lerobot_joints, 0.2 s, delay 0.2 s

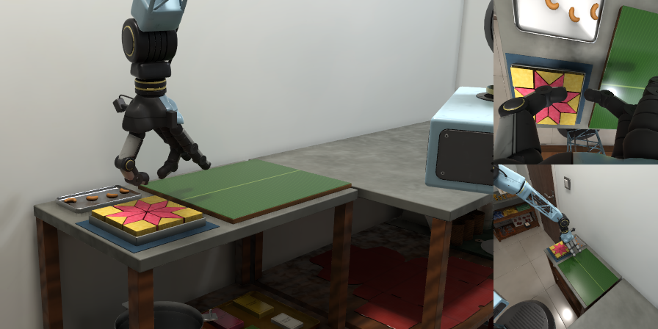R joints -20 50 -33 104 37 34 72, 732 -72 851, 5 -9 -99, -28 -96 7, 27, tips 0 -27 158, 30 125 157, 0 24 160, -30 120 161. Torso joints 534. Camera 99 906 1174, 39 -89 -24, -91 -41 2
{"j1.pos": -20.3, "j2.pos": 50.4, "j3.pos": -33.0, "j4.pos": 103.7, "j5.pos": 37.4, "j6.pos": 33.5, "j7.pos": 72.4, "grip.pos": 18, "thumb_x.pos": 0.0, "thumb_y.pos": -26.5, "thumb_z.pos": 158.0, "index_x.pos": 30.3, "index_y.pos": 124.8, "index_z.pos": 156.9, "middle_x.pos": 0.0, "middle_y.pos": 24.2, "middle_z.pos": 160.4, "ring_x.pos": -30.3, "ring_y.pos": 120.1, "ring_z.pos": 161.0, "t1.pos": 534.5}

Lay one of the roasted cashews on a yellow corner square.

{"j1.pos": -18.4, "j2.pos": 54.6, "j3.pos": -32.3, "j4.pos": 95.2, "j5.pos": 35.5, "j6.pos": 29.3, "j7.pos": 68.4, "grip.pos": 18, "thumb_x.pos": 0.0, "thumb_y.pos": -26.3, "thumb_z.pos": 158.1, "index_x.pos": 30.3, "index_y.pos": 124.7, "index_z.pos": 157.1, "middle_x.pos": 0.0, "middle_y.pos": 24.4, "middle_z.pos": 160.3, "ring_x.pos": -30.3, "ring_y.pos": 125.5, "ring_z.pos": 156.8, "t1.pos": 534.4}
